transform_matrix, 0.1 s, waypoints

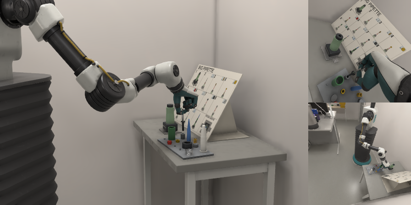R 502 -482 107, 9 -3 -100, 96 -25 10, 0, tips 17 36 106, 19 54 108, 6 44 65, -10 41 59, -22 41 53. Base. Camera -945 -1038 468, 89 42 -20, 43 -90 -1
matrix: 0.253 0.963 0.093 0.502 0.967 -0.251 -0.030 -0.482 -0.005 0.098 -0.995 0.107; gripper: 0.000; thumb: 0.017 0.036 0.106; index: 0.019 0.054 0.108; middle: 0.006 0.044 0.065; ring: -0.010 0.041 0.059; little: -0.022 0.041 0.053
base: 0.000 0.000 0.000

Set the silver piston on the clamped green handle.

matrix: 0.256 0.963 0.088 0.530 0.967 -0.255 -0.021 -0.456 0.002 0.090 -0.996 0.165; thumb: 0.018 0.039 0.104; index: 0.019 0.050 0.107; middle: 0.006 0.045 0.064; ring: -0.010 0.041 0.058; little: -0.021 0.041 0.052
base: 0.000 0.000 0.001
